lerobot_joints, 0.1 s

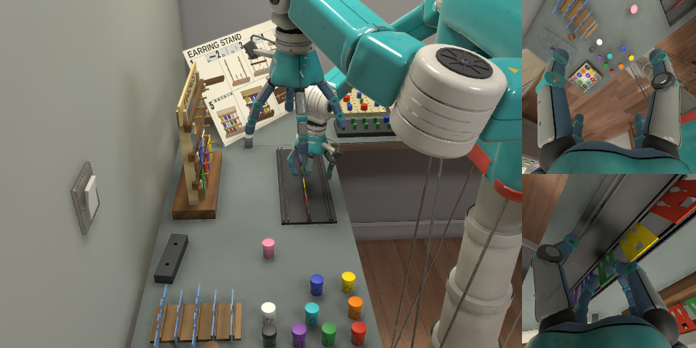R joints 21 52 -47 111 44 -81 60, 366 -304 63, 12 -2 -99, 98 -15 12, 72, tips 0 -58 123, 1 0 118, 0 28 123, -30 0 123. L joints 91 42 -62 92 -81 102 -19, 456 120 428, 0 0 -100, 1 -100 0, 126, tips 0 73 123, 73 0 123, 0 -73 123, -73 0 123. Torso joints 589. Base. Camera 559 861 812, -5 -84 -54, -100 8 -3
{"right_j1.pos": 20.7, "right_j2.pos": 51.6, "right_j3.pos": -46.7, "right_j4.pos": 110.6, "right_j5.pos": 43.6, "right_j6.pos": -80.9, "right_j7.pos": 59.8, "right_grip.pos": 57, "right_thumb_x.pos": 0.0, "right_thumb_y.pos": -57.6, "right_thumb_z.pos": 123.4, "right_index_x.pos": 0.7, "right_index_y.pos": 0.0, "right_index_z.pos": 118.5, "right_middle_x.pos": 0.0, "right_middle_y.pos": 27.6, "right_middle_z.pos": 123.3, "right_ring_x.pos": -29.9, "right_ring_y.pos": 0.0, "right_ring_z.pos": 123.0, "left_j1.pos": 91.2, "left_j2.pos": 42.2, "left_j3.pos": -62.2, "left_j4.pos": 92.2, "left_j5.pos": -81.1, "left_j6.pos": 102.1, "left_j7.pos": -18.9, "left_grip.pos": 100, "left_thumb_x.pos": 0.0, "left_thumb_y.pos": 72.7, "left_thumb_z.pos": 123.1, "left_index_x.pos": 72.8, "left_index_y.pos": 0.0, "left_index_z.pos": 123.1, "left_middle_x.pos": 0.0, "left_middle_y.pos": -72.8, "left_middle_z.pos": 123.1, "left_ring_x.pos": -72.8, "left_ring_y.pos": 0.0, "left_ring_z.pos": 123.1, "t1.pos": 589.1, "forward.pos": 0.0, "left.pos": 0.0, "turn_left.pos": 0.0}

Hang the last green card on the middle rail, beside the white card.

{"right_j1.pos": 20.5, "right_j2.pos": 51.6, "right_j3.pos": -46.8, "right_j4.pos": 110.9, "right_j5.pos": 43.0, "right_j6.pos": -80.8, "right_j7.pos": 60.1, "right_grip.pos": 57, "right_thumb_x.pos": 0.0, "right_thumb_y.pos": -57.4, "right_thumb_z.pos": 123.1, "right_index_x.pos": 1.1, "right_index_y.pos": 0.0, "right_index_z.pos": 118.7, "right_middle_x.pos": 0.0, "right_middle_y.pos": 27.9, "right_middle_z.pos": 123.4, "right_ring_x.pos": -30.0, "right_ring_y.pos": 0.0, "right_ring_z.pos": 123.0, "left_j1.pos": 91.2, "left_j2.pos": 42.2, "left_j3.pos": -62.2, "left_j4.pos": 92.2, "left_j5.pos": -81.1, "left_j6.pos": 102.1, "left_j7.pos": -18.8, "left_grip.pos": 100, "left_thumb_x.pos": 0.0, "left_thumb_y.pos": 72.7, "left_thumb_z.pos": 123.1, "left_index_x.pos": 72.8, "left_index_y.pos": 0.0, "left_index_z.pos": 123.1, "left_middle_x.pos": 0.0, "left_middle_y.pos": -72.8, "left_middle_z.pos": 123.1, "left_ring_x.pos": -72.8, "left_ring_y.pos": 0.0, "left_ring_z.pos": 123.1, "t1.pos": 589.2, "forward.pos": 0.0, "left.pos": 0.0, "turn_left.pos": 0.0}
